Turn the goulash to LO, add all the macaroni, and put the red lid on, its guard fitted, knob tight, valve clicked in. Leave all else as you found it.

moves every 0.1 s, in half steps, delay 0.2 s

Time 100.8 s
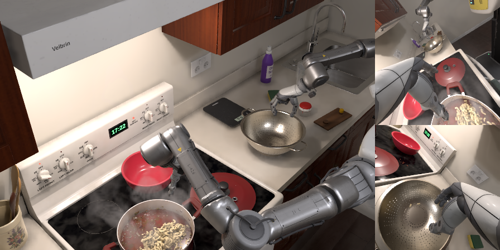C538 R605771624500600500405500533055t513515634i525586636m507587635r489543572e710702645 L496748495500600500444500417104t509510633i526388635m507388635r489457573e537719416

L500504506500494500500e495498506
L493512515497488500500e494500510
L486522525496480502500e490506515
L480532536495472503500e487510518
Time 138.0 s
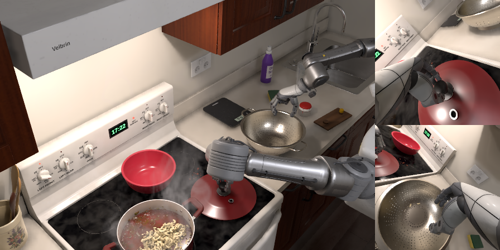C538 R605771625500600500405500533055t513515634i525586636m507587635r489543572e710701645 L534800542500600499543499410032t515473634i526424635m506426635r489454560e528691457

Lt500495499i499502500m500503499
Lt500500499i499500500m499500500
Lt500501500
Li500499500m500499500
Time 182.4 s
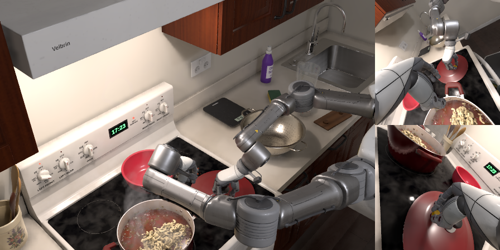C538 R535804529500600500400500503010t516534634i526557635m507564636r489547560e614730596 L498755496500600500459500409056t513485634i526413635m507413635r489457571e543700413

Rt500500499
Ri500501500m500500499
Rt499497500i500505499m500504499
Rt499493500i500514500m500508499r500498505
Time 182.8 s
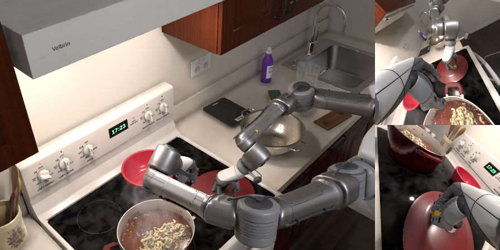C538 R535803529500600500400500503014t516532634i526558635m508566636r489547560e614730596 L498755496500600500459500409056t513485634i526413635m507413635r489457571e543700413

Rt498491500i499518500m499510499r500497507
Rt499492500i499515501m499509500r500497507
Rt499496501r500499505
Rt500499501r500500504
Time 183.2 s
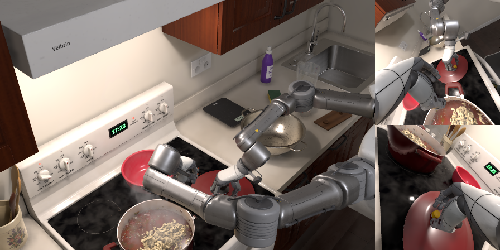C538 R535803529500600500400500503036t514523634i526576635m507577635r489544567e614730596 L498755496500600500459500409056t513485634i526413635m507413635r489457571e543700413

Rt500501500
hold
hold
hold
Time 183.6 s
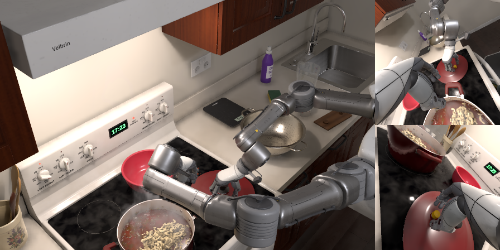C538 R535803529500600500400500503040t514523634i525579635m507579635r489544571e614730596 L498755496500600500459500409056t513485634i526413635m507413635r489457571e543700413

R503474500 Lt500501500i500499500m500499500
R504448501 Lt500503500i500497500m500497500
R510428506
R517416514500498500500
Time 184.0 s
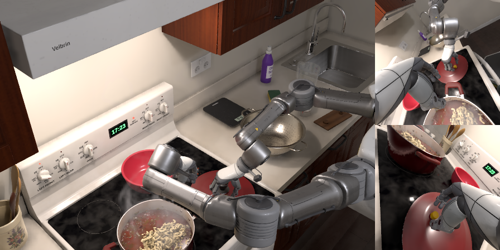C538 R536796530500600500400500503039t514523634i525579635m507579635r489544571e614727596 L498755496500600500459500409060t512487633i526411635m507411635r489457571e543700413

R537424537500494500500
R558440558500490500500 L506498505
R571452571500490500500e560482583 L520502525
R572460575500490500500e566486580 L535508546
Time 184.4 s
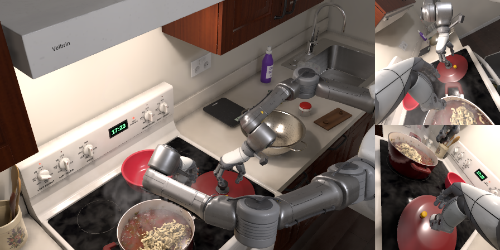C538 R544781539499600500400499498039t514523634i525579635m507579635r489544571e620716607 L499755497500600500459500409061t512488633i526410635m507410635r489457571e543700413

R572464575498488499500 L547514562
R574466574500488497500 L554518570e481502528
R574466574500488497500 L555518574
R574464574501488498500 L557518575
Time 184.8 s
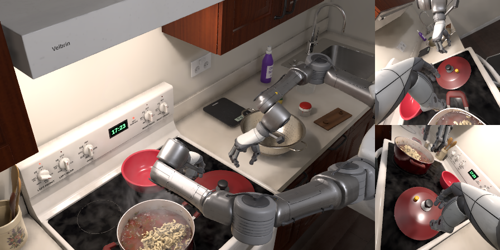C538 R560774555499600500400499490039t514523634i525579635m507579635r489544571e637712624 L508759511500600500459500409062t512488633i526410635m507410635r489457571e540700417

R572464575501488498500 L557518575
R572466575500488497500 L558518576
R569468570498490499500 L558518576
R563470565498490499500 L557520575
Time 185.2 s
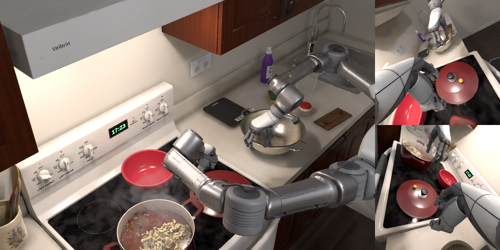C538 R575766571499600500402499481039t514523634i525579635m507579635r489544571e658709638 L520764528500600500459500409062t512488633i526410635m507410635r489457571e535702425

R552476553498492499500 L554526573
R538482538500494500500 L550536567
R521490521 L541552551
L527564533502498501500
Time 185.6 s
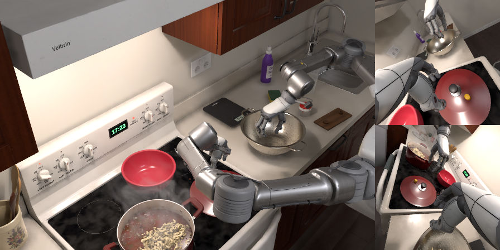C538 R585761582498600500403498476039t514523634i525579635m507579635r489544571e675708644 L531771543500600500459500409062t512488633i526410635m507410635r489457571e529705437

L514562515
L506550502
L503526497
hold
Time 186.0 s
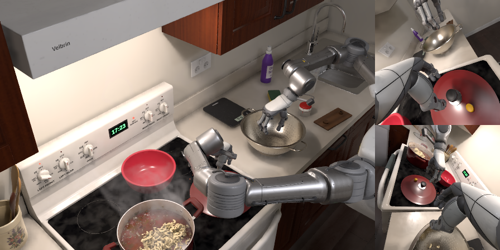C538 R585761582499600500403499476039t514523634i525579635m507579635r489544571e676708644 L533783546500600500460500408062t512488633i526410635m507410635r489457571e526710442

hold
hold
hold
L502498501
